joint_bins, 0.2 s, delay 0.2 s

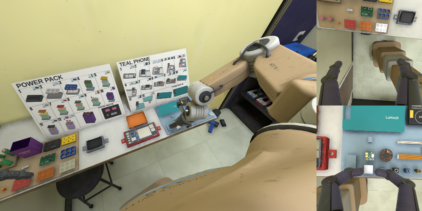R joints 84 49 -124 122 -51 -43 -108, 336 -318 30, 34 -5 -94, -15 -99 0, 23, tips 0 -20 130, 0 19 131. L joints 132 43 -129 124 -67 19 -105, 328 307 235, 0 0 -100, 0 -100 0, 126, tips 0 75 146, 0 -74 147. Torso joints 553. Base. Head -30 50. Camera 84 -40 619, 55 -33 -77, -51 -86 0

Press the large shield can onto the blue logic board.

126 127 128 126 130 128 126 47 128 128 128 128 128 128 128 128 128 128 128 128 128 255 128 128 128 128 128 128 128 128 128 128 128 128
